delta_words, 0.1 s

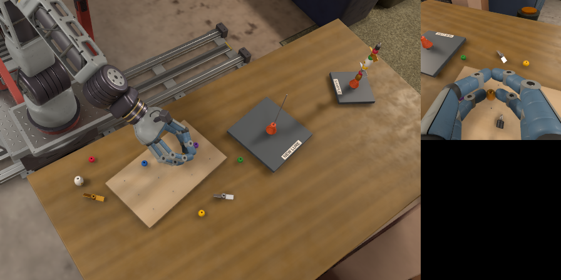R 41 941 506, 76 56 -33, -41 1 -91, 0, tips 18 -5 146, 18 7 146, -18 14 147, -18 -15 146. Camera 1011, 9 86 50, 99 -11 0

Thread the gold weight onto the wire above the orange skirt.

R right 27 up 41 away 14 ccw 1t500502500i500496498m500494498r500505498
